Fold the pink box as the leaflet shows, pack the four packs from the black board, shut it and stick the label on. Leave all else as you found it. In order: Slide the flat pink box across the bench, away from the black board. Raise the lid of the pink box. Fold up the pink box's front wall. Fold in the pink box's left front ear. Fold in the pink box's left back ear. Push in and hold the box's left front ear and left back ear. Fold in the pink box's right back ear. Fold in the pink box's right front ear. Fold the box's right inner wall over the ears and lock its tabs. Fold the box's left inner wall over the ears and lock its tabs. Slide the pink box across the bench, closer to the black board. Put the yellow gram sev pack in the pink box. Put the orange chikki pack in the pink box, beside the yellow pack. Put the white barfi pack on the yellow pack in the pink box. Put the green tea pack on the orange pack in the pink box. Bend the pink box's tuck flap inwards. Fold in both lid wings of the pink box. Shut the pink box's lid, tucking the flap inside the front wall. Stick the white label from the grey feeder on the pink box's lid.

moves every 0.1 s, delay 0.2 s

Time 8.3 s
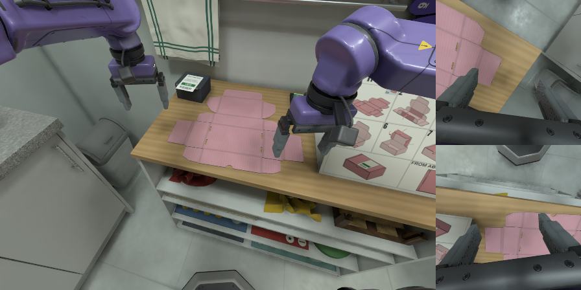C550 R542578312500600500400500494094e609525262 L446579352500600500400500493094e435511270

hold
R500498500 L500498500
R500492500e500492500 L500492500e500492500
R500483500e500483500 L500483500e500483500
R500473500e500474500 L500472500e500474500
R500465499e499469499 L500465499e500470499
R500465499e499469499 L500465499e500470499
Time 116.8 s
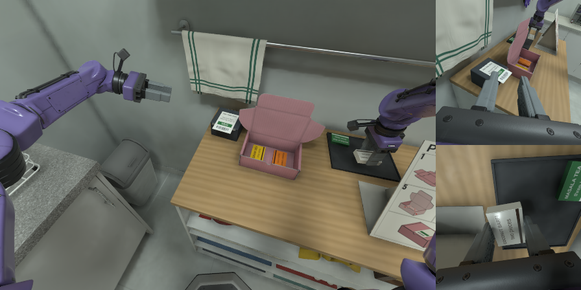C550 R623626345517599499508500600047e582524287 L457586378595531506507498400033e399559291

R458494501500453502500
R474496502501452500500e517492479
R487497502501452499500
R493497502502452498500
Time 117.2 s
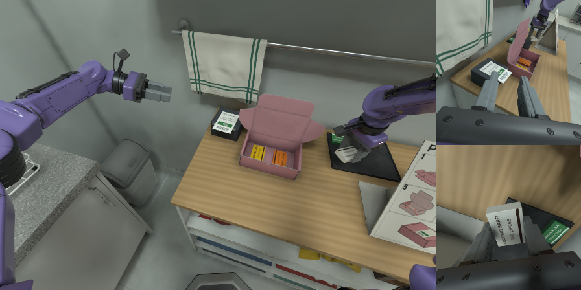C550 R608623345513599505469499595047e580516279 L457586377595531506507498400033e399559291

R493496501502453498500
R485495499501456499500
R472493496498461500500
R454493494496469501500e504498492
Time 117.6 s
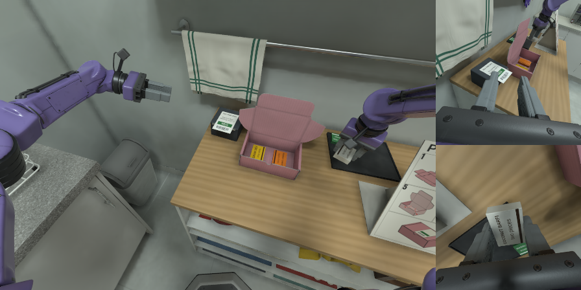C550 R604622345510599512426499567047e587515273 L457586377595531506507498400033e399559291

R436492494493477502500e491495500
R424494498494485502500
R417497506496491502500
R415502516500496500500
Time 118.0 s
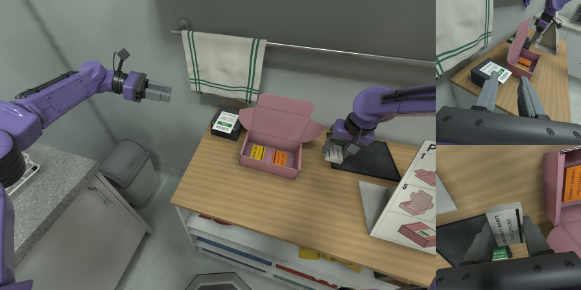C550 R589619344504599511405500532047e590515270 L457586377595531506507498400033e399559291

R415506525504500499500
R415508531507502498500
R417510533508503498500e440508527
R423514531508503499500
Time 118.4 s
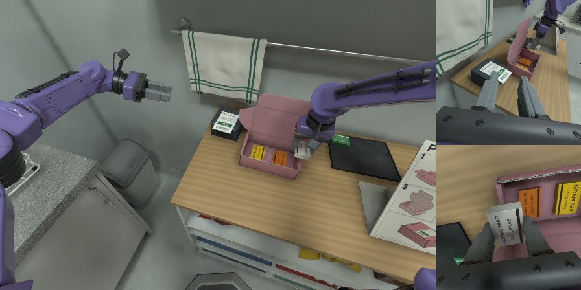C550 R567619347504599510404501527047e577513276 L457586377595531506507498400033e399559291

R434521527507503499500
R452528520506502500500
R470535513
R485536507
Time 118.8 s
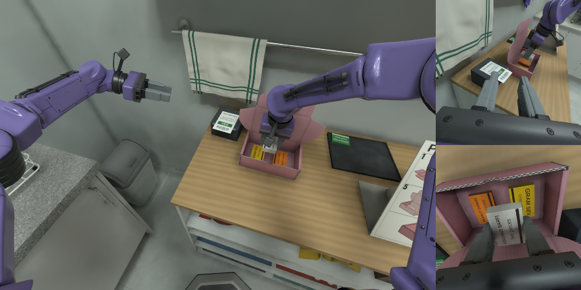C550 R541624357507598518405501530047e559516284 L457586377595531506507498400033e399559291

R494534503
R498526501
R500516500
R500507500501500500514
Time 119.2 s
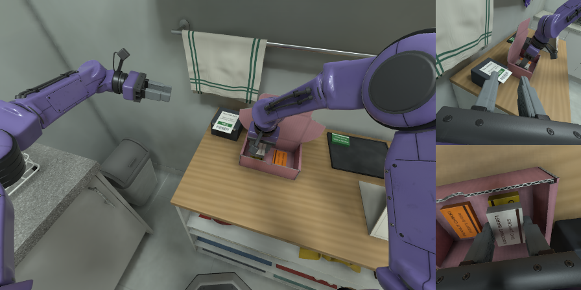C550 R535635359507598521405500531047e551522290 L457586377595531506507498400033e399559291

hold
hold
hold
hold
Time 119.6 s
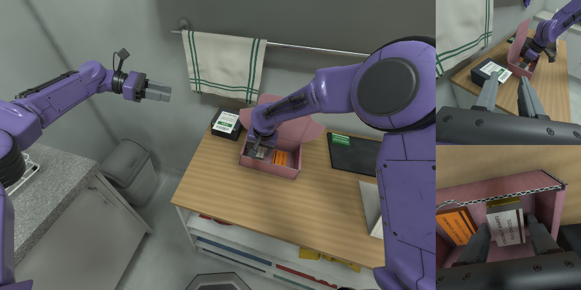C550 R535638359507598521405500531061e550524292 L457586377595531506507498400033e399559291

hold
R500480500
R502462499
R511451496
R524454490501498500509e526473474
R544467483501497499500e537475473
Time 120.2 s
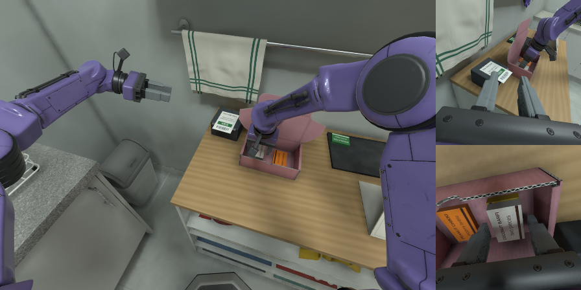C550 R535634359507597522405500531061e550522290 L457586377595531506507498400033e399559291

R562479476501495499507e546477471
R577489471501495499500e552481469
R584495468502494499507e556486467
R588499471501494500500e559493468
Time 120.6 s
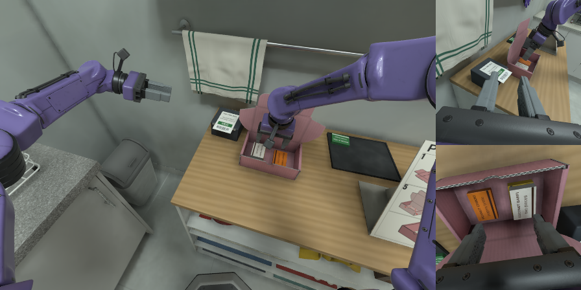C550 R546621356507597523404500528077e560514282 L457586377595531506507498400033e399559291

R589501477500495500500e561502471
R590504489498497500500e561513480
R590506501497499500500
R588506508498503499500
